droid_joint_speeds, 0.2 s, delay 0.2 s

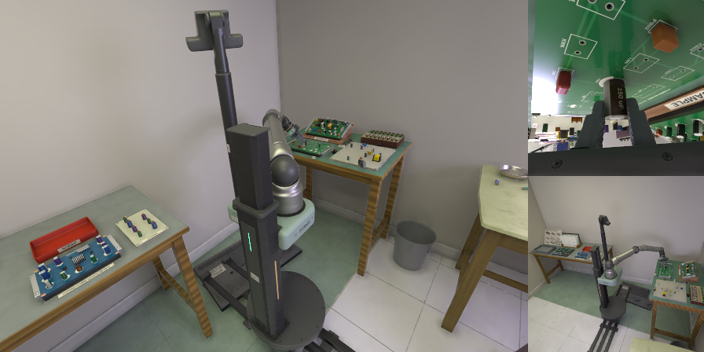R joints -49 71 -28 40 -20 77 102, 677 327 46, 38 -61 -69, 85 53 0, 23. Torso joints 465. Base. Camera -602 -510 607, 63 61 -47, 66 -75 -8

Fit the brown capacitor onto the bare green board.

[0.00, 0.00, 0.00, 0.00, 0.00, 0.00, 0.00, 0.65, 0.000, 0.000, 0.000, 0.00]
